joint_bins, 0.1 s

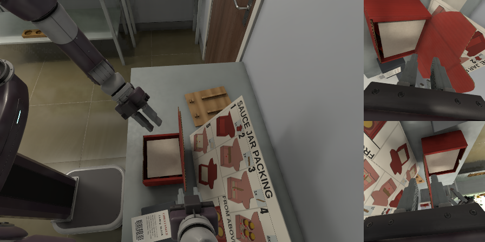R joints 11 59 19 48 -139 -69 58, 588 -156 209, 0 62 -79, -100 0 0, 28. L joints -2 14 67 83 -48 -38 -36, 501 75 184, 59 -47 -65, 79 17 59, 28. Torso joints 833. Base. Camera 560 -226 734, 5 48 -87, 100 -9 1

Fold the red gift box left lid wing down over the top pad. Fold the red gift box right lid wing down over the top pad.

128 128 128 128 128 128 128 75 137 152 90 126 70 123 185 76 128 128 128 128
